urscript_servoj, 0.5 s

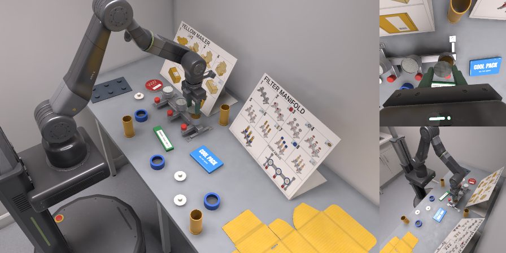R joints 4 45 81 1 54 -5, 588 -98 128, 0 1 -100, 1 -100 -1, 46. Torso joints 490. Base. Camera -38 -951 1087, 41 57 -71, 82 -58 0
servoj([0.0644, 0.7939, 1.4118, 0.0091, 0.9353, -0.0790])
rq_move(148)
set_torso([0.490])
set_base([0.000, 0.000, 0.0000])

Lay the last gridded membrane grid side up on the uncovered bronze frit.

servoj([0.0848, 0.8169, 1.3905, 0.0042, 0.9312, -0.0955])
rq_move(151)
